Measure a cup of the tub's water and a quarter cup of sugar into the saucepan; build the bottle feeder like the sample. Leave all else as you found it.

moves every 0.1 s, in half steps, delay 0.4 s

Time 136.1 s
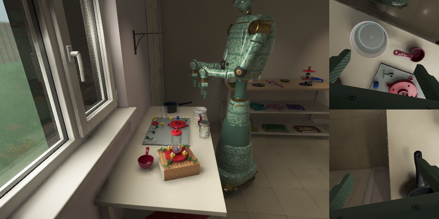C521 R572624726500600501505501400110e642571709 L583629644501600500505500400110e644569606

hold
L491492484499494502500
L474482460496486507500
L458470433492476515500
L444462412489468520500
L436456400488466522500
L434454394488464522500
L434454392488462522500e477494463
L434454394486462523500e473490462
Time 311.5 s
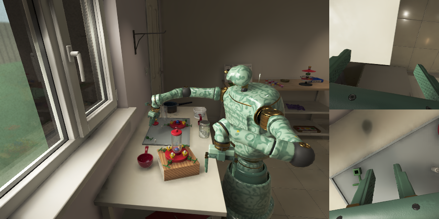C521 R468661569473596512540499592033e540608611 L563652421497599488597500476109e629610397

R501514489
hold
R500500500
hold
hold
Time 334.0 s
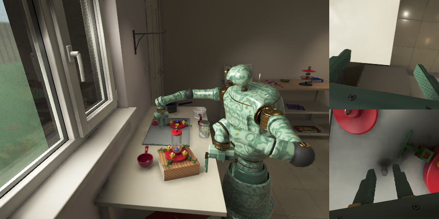C521 R489676595499600502589500546030e550619633 L563652421497599488597500476109e629610397

hold
hold
hold
R502494499
R502474499
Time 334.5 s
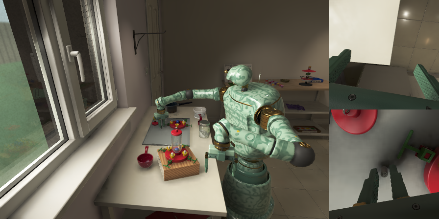C521 R489677594499600502589500546011e550619633 L563652421497599488597500476109e629610397

R506452500
R526434497500502500500
R548428494
R574442491500502500500
R595462490499504498500
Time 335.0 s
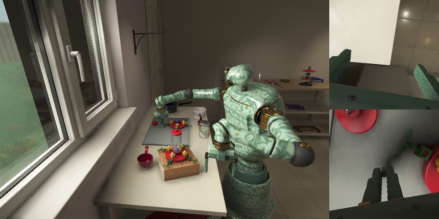C521 R489674594499600502589500546010e550618633 L563652421497599488597500476109e629610397

R602484487
R601504488501504498500
R576526491
R546538495499502498500
R522528498
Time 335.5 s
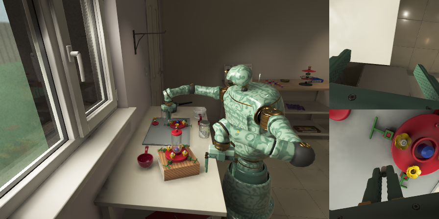C521 R507660592498600502590501543010e556611642 L563652421497599488597500476109e629610397

hold
hold
hold
R501506502
R501514504
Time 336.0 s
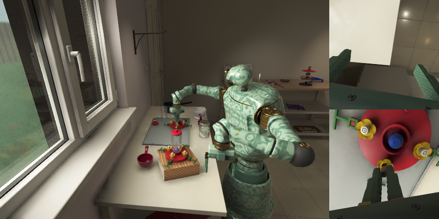C521 R521665590499600502591501542010e562612649 L563652421497599488597500476109e629610397

R501516502
R500516500
R502518499
R501522502
R501526502
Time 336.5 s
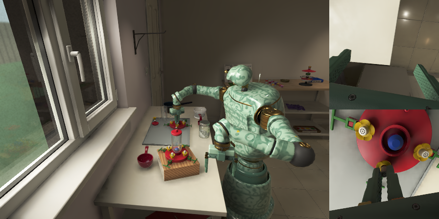C521 R521667591499600502591500542010e562613649 L563652421497599488597500476109e629610397

R501528502
hold
R501526502
R501512502
R501498502
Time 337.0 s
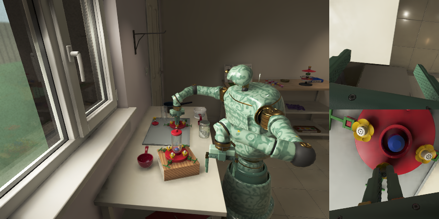C521 R521670590498600502591501542010e563614649 L564652421497599488597500476109e629610397

R501494502
hold
R502494499
hold
hold
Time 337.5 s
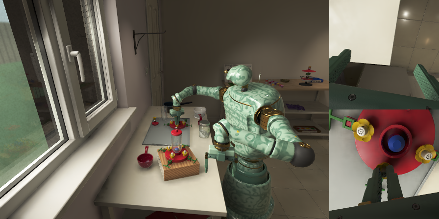C521 R521670591499600502591500542010e562614649 L563652421497599488597500476109e629610397

hold
hold
R500496500
hold
hold
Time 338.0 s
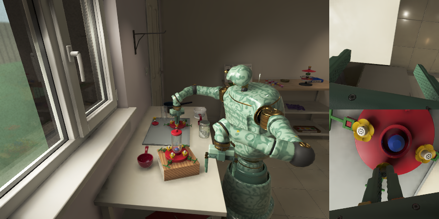C521 R521669591499600502591500542010e562614649 L563652421497599488597500476109e629610397

hold
R502502499
R502504499500500500514
hold
hold
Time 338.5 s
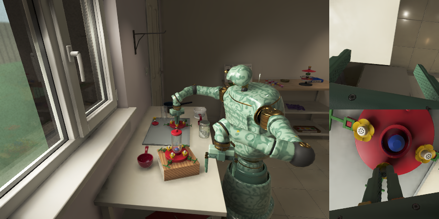C521 R521669591499600502591500542010e562614649 L563652421497599488597500476109e629610397

hold
R499496504
R494480514501502502500
R490462532502504501500
R497466563509508502500
